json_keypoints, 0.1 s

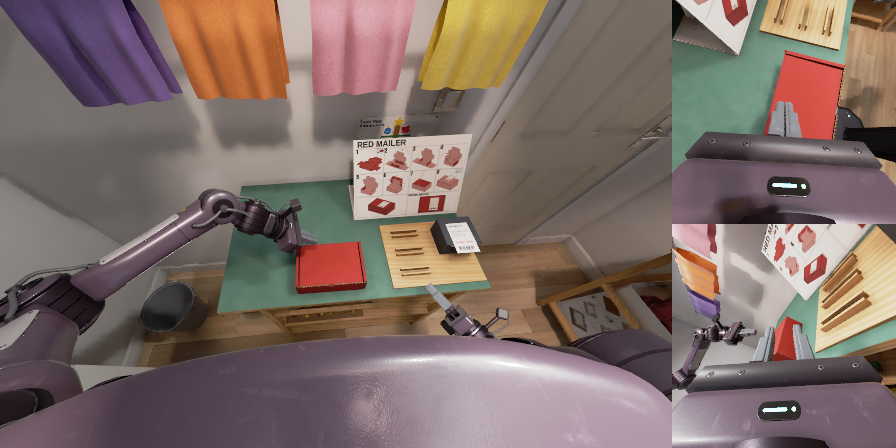R 302 -291 960, 87 48 -2, 25 -49 -84, 26. L 469 33 997, 10 -63 -77, -99 -16 0, 0. Base. Head -5 56. Camera 125 -8 1587, 55 -5 -83, -9 -100 0
{"right": {"points": [197.1, -349.3, 962.4, 296.3, -280.0, 978.9, 307.8, -302.3, 940.8]}, "left": {"points": [456.5, 109.4, 1088.8, 458.4, 31.8, 996.8, 478.6, 35.0, 996.7]}, "base": [0.0, 0.0, 0.000], "head": [-0.086, 0.977]}

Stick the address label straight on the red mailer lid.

{"right": {"points": [202.3, -392.9, 958.5, 305.4, -330.7, 978.7, 313.7, -347.7, 937.1]}, "left": {"points": [455.8, 109.1, 1089.1, 457.8, 31.4, 997.1, 477.8, 34.6, 997.0]}, "base": [0.0, 0.1, 0.000]}
